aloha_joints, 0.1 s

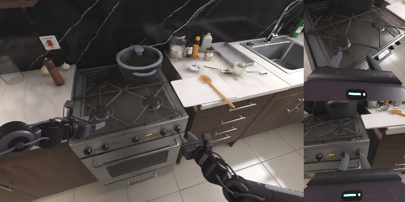R joints 28 62 -86 119 37 -32 51, 483 -154 898, 87 25 -42, 27 -96 -1, 34. L joints 87 84 -114 124 -16 -23 89, 512 255 967, 70 -26 -66, -35 -94 0, 76. Torso joints 774. Base. Head 0 46. Camera 135 0 1487, 70 0 -72, 0 -100 0
[1.511, 1.460, -1.982, 2.165, -0.286, -0.395, 1.561, 0.69, 0.485, 1.087, -1.500, 2.072, 0.651, -0.557, 0.884, 0.31, 0.774, 0.000, 0.000, 0.000, 0.001, 0.798]

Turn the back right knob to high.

[1.512, 1.460, -1.982, 2.164, -0.285, -0.395, 1.561, 0.69, 0.371, 0.881, -1.562, 1.847, 0.936, -0.343, 0.736, 0.31, 0.775, 0.000, 0.000, 0.000, 0.001, 0.798]
